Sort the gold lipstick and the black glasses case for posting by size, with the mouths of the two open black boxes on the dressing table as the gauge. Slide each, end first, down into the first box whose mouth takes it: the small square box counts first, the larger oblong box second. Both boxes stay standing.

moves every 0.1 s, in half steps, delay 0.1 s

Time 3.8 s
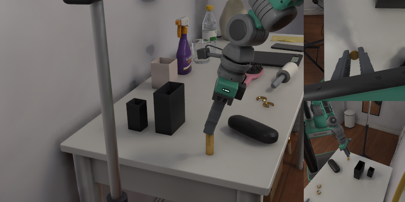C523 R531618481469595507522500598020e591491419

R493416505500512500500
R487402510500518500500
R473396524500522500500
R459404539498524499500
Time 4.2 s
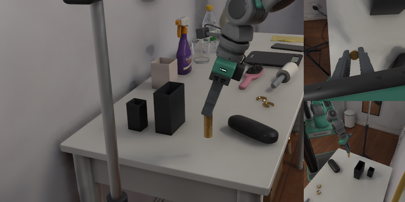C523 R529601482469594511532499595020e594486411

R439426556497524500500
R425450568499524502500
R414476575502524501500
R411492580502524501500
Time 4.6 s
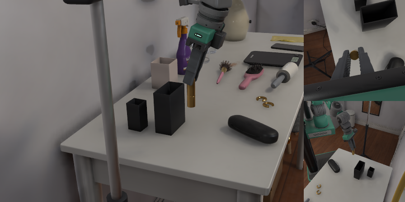C523 R518587492471595514546501589020e590487415

R409506581502524501500
R411512580502524501500
R412518578503524503500
R413522576503524503500
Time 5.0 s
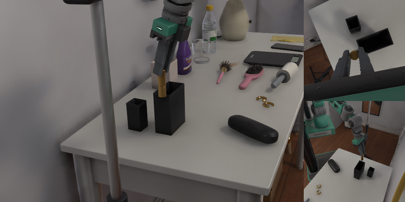C523 R500587509475595518560501580020e576497429

R426530566503522500500
R442534553503518500500
R468524531503510503500
hold
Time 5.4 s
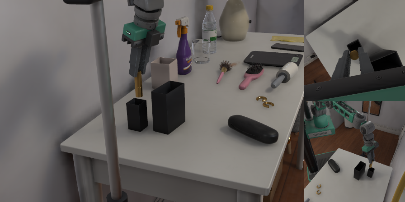C523 R484593522479595522572500569020e562515439

R500500503502500501500
hold
hold
hold
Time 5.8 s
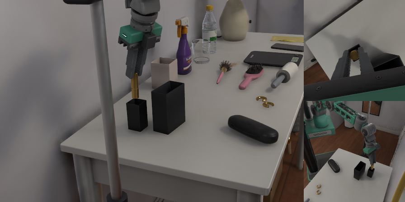C523 R483594524478595524573500568020e561517440

hold
hold
R501516498
R501536498
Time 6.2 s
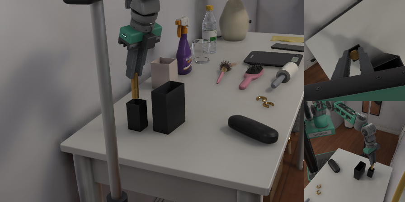C523 R483594524478595524573500568020e561517440

R501554498
R500558500
R500554500
R500548500
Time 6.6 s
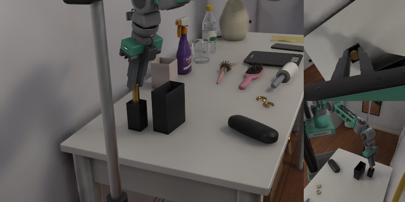C523 R483604523478595524573500568020e560519441

R500540500
R500528500500500500512
R500512500
R500504500
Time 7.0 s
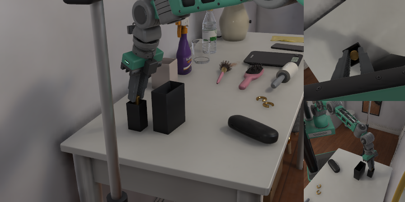C523 R483612523478595524573500568020e559523442

hold
hold
hold
hold
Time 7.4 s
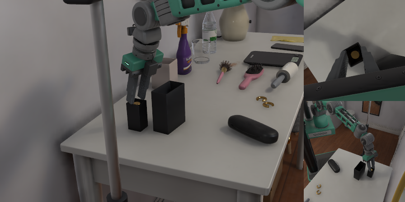C523 R483613524478595523573500568032e559523442

hold
hold
hold
R512474497498500499540
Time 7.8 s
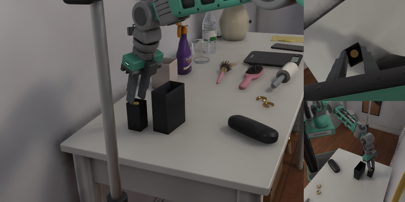C523 R483613524478595523573500568032e559523442

R531452497495502496540
R562450496491504492540
R589472492484504487540
R606490490483504486540
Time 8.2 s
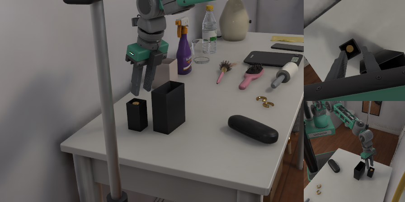C523 R489606523481596521574500567039e562518441

R611502489483504486540
R611512489483506486533
R610516491484506485500
R608520489484504485500
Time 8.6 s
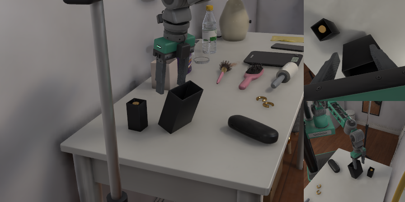C523 R511605521490599510576501565075e571511442

R611520489483504486500
R610524491483504486500
R606528490484504485500
R598536486484506485500
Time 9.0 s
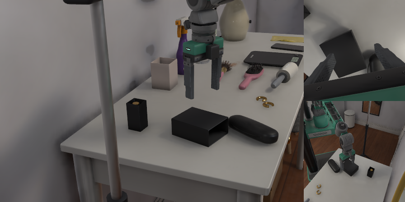C523 R534609519499600499578501562090e577509444

R590542487486506486500
R567548487488504490500
R540548488491502492500
R519532492
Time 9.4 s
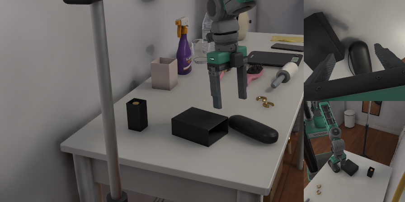C523 R552618517508599489580501560090e581511447

R506512499500500497500
hold
hold
R494480501506498505520
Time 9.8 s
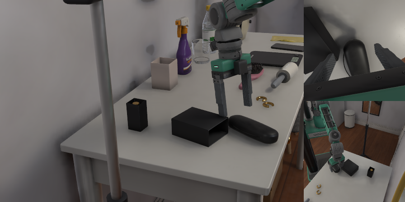C523 R554622516510599487580500559090e581513448

R488464498514496511500
R478462495522494520500
R471474492526494526500
R466484491527494527500
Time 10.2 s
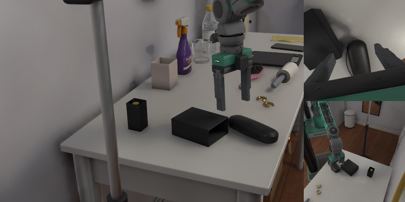C523 R552616515502600496579501562091e584506443

R463492491529492528500
R462498490529492528500
R462500490529492528500
R460500489530492527500
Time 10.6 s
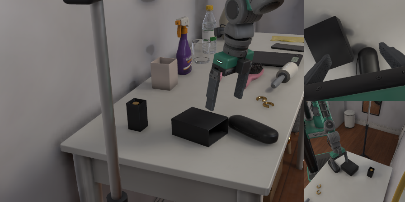C523 R545615514483597515575503566110e589497433

R460502489530492527500
R462502487529494528500
R463502488530494529500
R463502488529492528500
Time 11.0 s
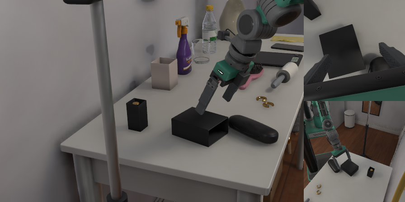C523 R537615511464587534571502570110e592494426

R463504488530492527500
R468510492527492524500
R477516494522494520500
R487512497513496513500
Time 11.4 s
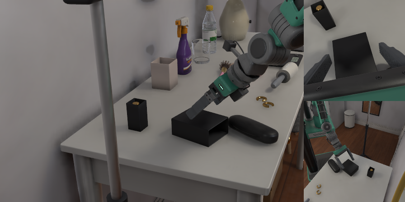C523 R529616509447570547567500574110e593496425

hold
R500500500502500501500
hold
hold
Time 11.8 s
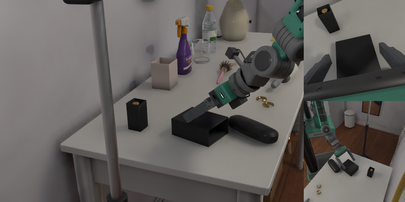C523 R528617508442564550566500575110e593499427

R498510499
R497524500
R495536503
R495540506
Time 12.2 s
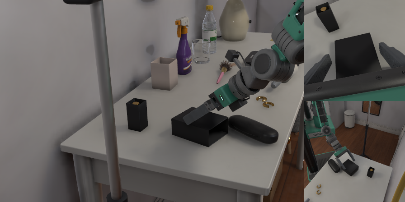C523 R527621509443565550566500575110e591501430

R496542505
R496542505
R495536503
R496528502
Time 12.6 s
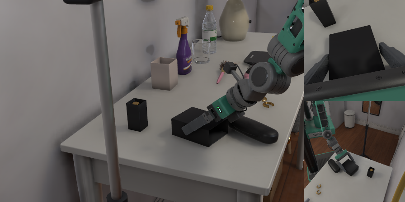C523 R526628510443565550566500575110e590506434

R499514502
hold
hold
R500500500500500500497
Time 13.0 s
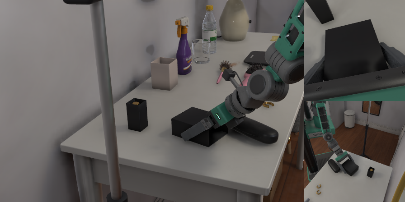C523 R526632510443564550566500575110e589509436

R500500500
hold
R500498500500500500497
R500500500500500500497
R500500500
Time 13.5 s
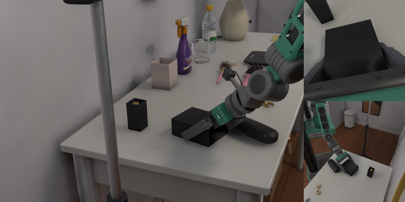C523 R526632510443564550566500575107e589508436

R500500500500500500497
hold
R500500500500500500497
hold
R500500500500500500497
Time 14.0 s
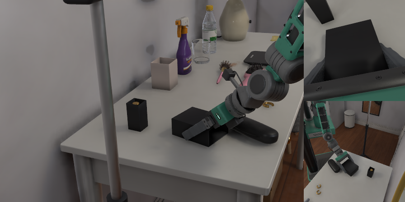C523 R526632510442564550566500575100e589508436

hold
R500500500500500500497
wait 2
R500484500497500497500
R498470499493500492500
R494468501488498486500
R494480498484496482500
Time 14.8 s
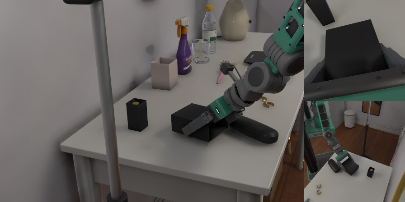C523 R526628510445568548566500575100e589506434

R493484499482490478497
R494486498482484475500
R494488498482480475500
R496488499482478475500
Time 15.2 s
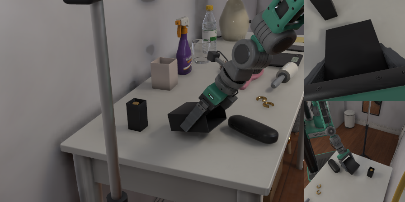C523 R524625510453581535559499581100e588501432

R496488499484474475500
R496490499486472476500
R497492497488472477500
R497490497490474477500
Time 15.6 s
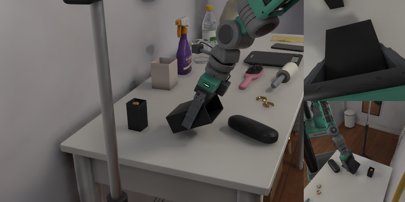C523 R523623509465592516541500591100e584503436

R496490499492472475500
R496492499492472475500
R497494500493474474500
R497494500494474472500
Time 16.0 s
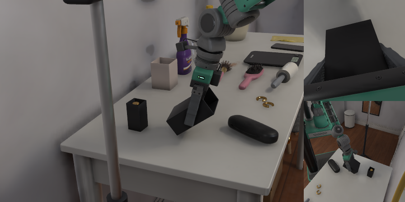C523 R523621509478597505524500597100e581505439

R497492500496472473500
R496494502497472475500
R496494502500474474500
R497496500501474473500
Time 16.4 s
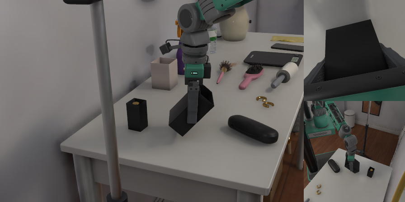C523 R522620509496600500504500600100e574510441

R499496502501472473500
R497496503503472471500
R496496505504474473500
R496496502506472474500
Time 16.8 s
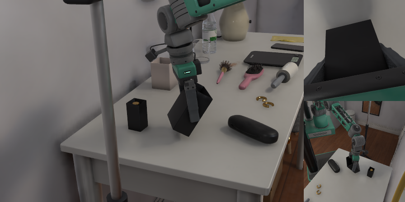C523 R522619510515599502485500599100e565516441

R497498503508472473500
R497500503510472472500
R499500504511472473500
R503500503511474473500
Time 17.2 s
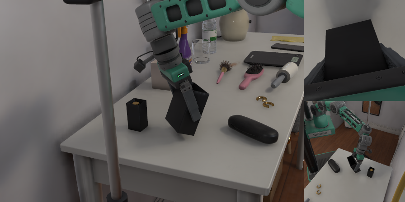C523 R520619511531594511465500594100e553525439

R503500503513474474500
R503506503513472474500
R506504502514472476500
R506506502515472478500
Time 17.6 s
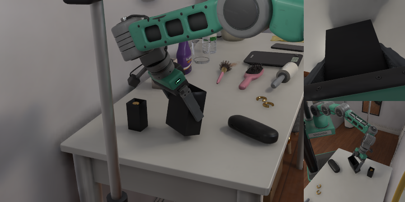C523 R521619511543586526448500585100e545533435

R500506503514474483500
R500508503511476486500
R500506503508478491500
R500506503505482494500
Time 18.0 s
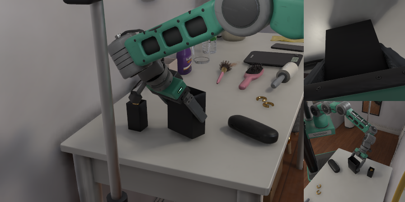C523 R521620512547578542433500574100e543531431

hold
hold
R500500500502500501500
hold
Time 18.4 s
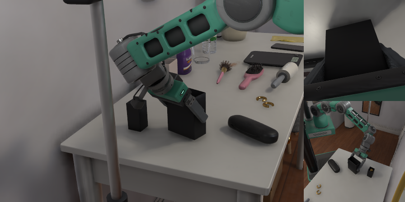C523 R521621512545577546429500570100e543528429

hold
hold
R500504500
R500506500
R500508500
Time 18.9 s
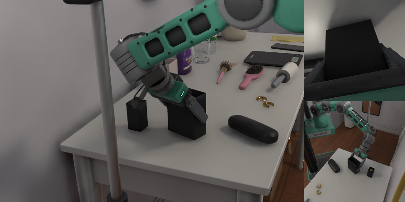C523 R521621512545576546429500570100e543528429

R500506500500500500510
hold
hold
hold
